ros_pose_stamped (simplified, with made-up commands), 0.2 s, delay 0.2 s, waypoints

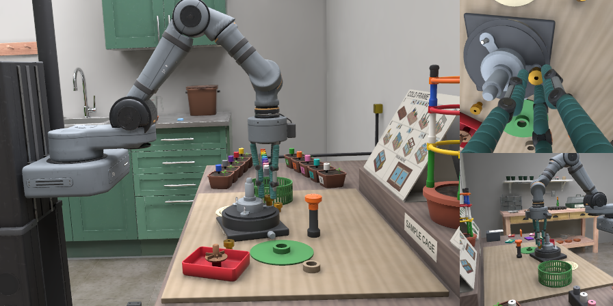R 559 3 108, 0 -1 -100, 48 88 -1, 24. Base. Camera 514 -1223 439, -4 98 -18, 100 4 -4
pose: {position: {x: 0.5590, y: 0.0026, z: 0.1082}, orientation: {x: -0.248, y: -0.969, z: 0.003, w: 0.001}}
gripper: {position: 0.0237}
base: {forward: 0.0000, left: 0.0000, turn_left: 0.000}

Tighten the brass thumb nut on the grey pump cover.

pose: {position: {x: 0.5590, y: 0.0024, z: 0.1085}, orientation: {x: -0.239, y: -0.971, z: 0.004, w: 0.000}}
gripper: {position: 0.0142}
base: {forward: 0.0000, left: -0.0005, turn_left: 0.000}
